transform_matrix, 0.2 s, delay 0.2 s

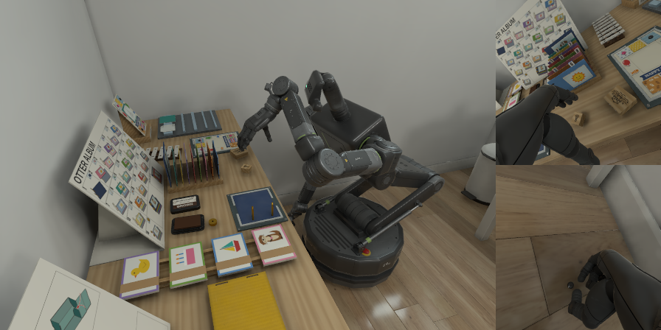R 215 -311 19, -10 15 -98, 52 -84 -18, 5, tips 18 33 106, 18 62 108, 6 44 74, -10 40 66, -22 39 60. L 561 -6 896, 1 -5 -100, -100 6 -1, 96, tips 15 12 123, 21 -106 124, 4 -106 125, -13 -107 122, -28 -104 102. Base. Camera 957 878 1419, -32 -78 -54, -91 41 -5
right matrix: 0.851 0.516 -0.097 0.215 0.525 -0.837 0.155 -0.311 -0.001 -0.182 -0.983 0.019; gripper: 0.005; thumb: 0.018 0.033 0.106; index: 0.018 0.062 0.108; middle: 0.006 0.044 0.074; ring: -0.010 0.040 0.066; little: -0.022 0.039 0.060
left matrix: -0.057 -0.998 0.011 0.561 -0.997 0.057 -0.054 -0.006 0.053 -0.014 -0.998 0.896; gripper: 0.096; thumb: 0.015 0.012 0.123; index: 0.021 -0.106 0.124; middle: 0.004 -0.106 0.125; ring: -0.013 -0.107 0.122; little: -0.028 -0.104 0.102
base: 0.000 0.000 0.000

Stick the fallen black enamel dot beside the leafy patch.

right matrix: 0.851 0.517 -0.093 0.217 0.525 -0.838 0.149 -0.310 -0.001 -0.175 -0.985 0.016; thumb: 0.017 0.032 0.106; middle: 0.006 0.043 0.075; ring: -0.010 0.041 0.066; little: -0.021 0.039 0.060
left matrix: -0.057 -0.998 0.010 0.562 -0.997 0.056 -0.054 -0.006 0.053 -0.013 -0.999 0.896
